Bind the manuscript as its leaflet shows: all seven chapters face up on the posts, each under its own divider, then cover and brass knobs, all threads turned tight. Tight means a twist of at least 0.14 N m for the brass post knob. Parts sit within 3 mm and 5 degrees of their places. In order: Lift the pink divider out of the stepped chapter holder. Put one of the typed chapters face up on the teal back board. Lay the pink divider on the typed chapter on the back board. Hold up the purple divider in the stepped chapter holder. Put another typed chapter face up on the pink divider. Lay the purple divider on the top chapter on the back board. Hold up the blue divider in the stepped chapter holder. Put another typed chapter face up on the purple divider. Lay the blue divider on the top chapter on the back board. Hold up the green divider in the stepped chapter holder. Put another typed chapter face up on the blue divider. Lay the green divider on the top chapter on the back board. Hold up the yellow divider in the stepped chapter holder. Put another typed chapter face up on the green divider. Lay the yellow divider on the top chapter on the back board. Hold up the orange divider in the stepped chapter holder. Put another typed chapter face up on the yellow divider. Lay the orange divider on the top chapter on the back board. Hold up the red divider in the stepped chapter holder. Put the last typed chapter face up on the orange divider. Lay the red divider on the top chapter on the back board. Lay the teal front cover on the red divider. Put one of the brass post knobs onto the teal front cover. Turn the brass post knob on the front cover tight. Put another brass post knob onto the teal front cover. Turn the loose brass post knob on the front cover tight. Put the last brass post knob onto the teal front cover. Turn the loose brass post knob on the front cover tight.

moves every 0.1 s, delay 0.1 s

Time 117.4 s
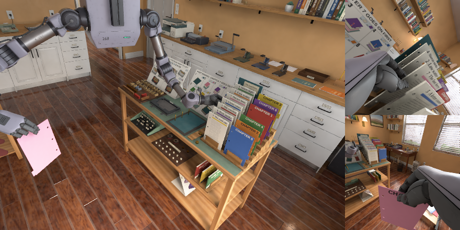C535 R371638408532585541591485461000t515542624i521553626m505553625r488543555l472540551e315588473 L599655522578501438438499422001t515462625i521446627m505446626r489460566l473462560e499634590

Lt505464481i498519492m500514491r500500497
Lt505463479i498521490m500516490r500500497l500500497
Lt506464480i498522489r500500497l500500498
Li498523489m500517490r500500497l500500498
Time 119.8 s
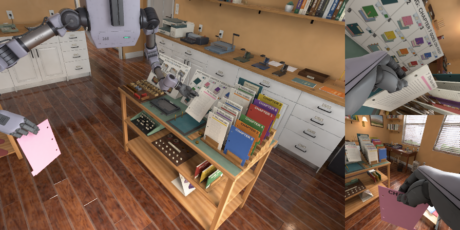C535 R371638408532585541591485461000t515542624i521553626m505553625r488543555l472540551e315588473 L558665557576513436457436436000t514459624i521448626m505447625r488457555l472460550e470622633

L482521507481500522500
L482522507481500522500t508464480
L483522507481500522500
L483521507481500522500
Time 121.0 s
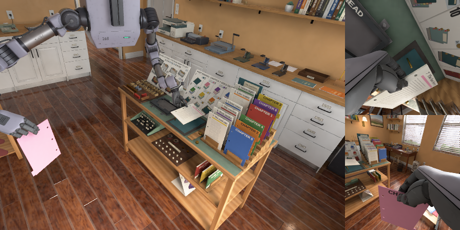C535 R371638408532585541591485461000t515542624i521553626m505553625r488543555l472540551e315588473 L543693563565520427514402485000t515459624i521448626m505447625r488457555l472460550e470614642

hold
hold
hold
L500500500
L500501500
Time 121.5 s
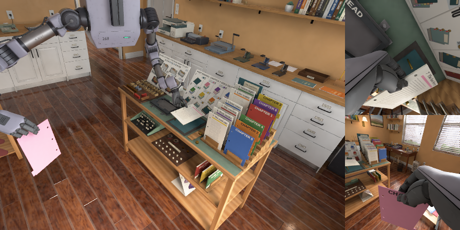C535 R371638408532585541591485461000t515542624i521553626m505553625r488543555l472540551e315588473 L543694563565520427514402485000t515459624i521448626m505447625r488457555l472460550e470614642

L500503500500499501500
L500504499
L500504499500498501500
L499505499500498501500
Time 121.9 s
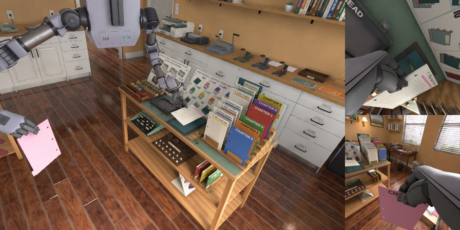C535 R371638408532585541591485461000t515542624i521553626m505553625r488543555l472540551e315588473 L543695563565521427515402485000t515459624i521448626m505447625r488457555l472460550e469615641

L499506500501498502500
L499506500
L500505500
L500505500501500501500
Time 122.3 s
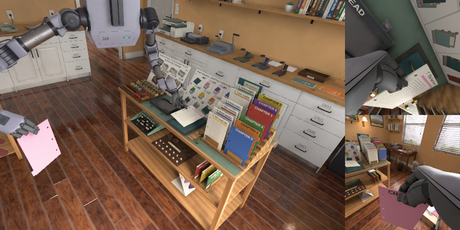C535 R371638408532585541591485461000t515542624i521553626m505553625r488543555l472540551e315588473 L543698563567523429517403484000t515459624i521448626m505447625r488457555l472460550e468616639

L500505500
L501505499501500501500
L500506500
L500505500501500501500
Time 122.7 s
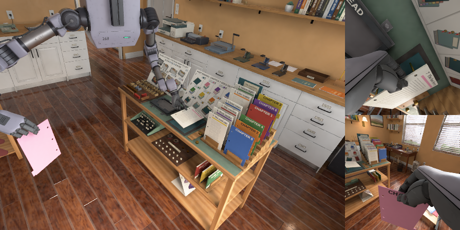C535 R371638408532585541591485461000t515542624i521553626m505553625r488543555l472540551e315588473 L543700563566525429518403483000t515459624i521448626m505447625r488457555l472460550e468618638

L500505500t508464480m500515492
L500505500501500501500
L500506500
L501505499502500502500
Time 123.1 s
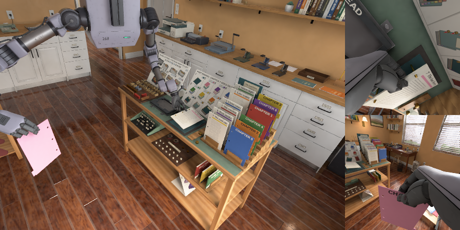C535 R371638408532585541591485461000t515542624i521553626m505553625r488543555l472540551e315588473 L543702563566527430519404482000t515459624i521448626m505447625r488457555l472460550e468619637

L501505499503500503500
L501504500506500506500
L501504500508500508500
L501503499508500508500
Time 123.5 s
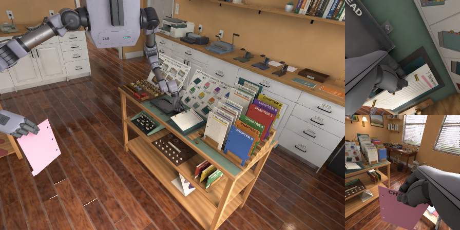C535 R371638408532585541591485461000t515542624i521553626m505553625r488543555l472540551e315588473 L543705563565533431524406477000t515459624i521448626m505447625r488457555l472460550e469620635

L500502499507500506500
L500501499504500504500
hold
hold
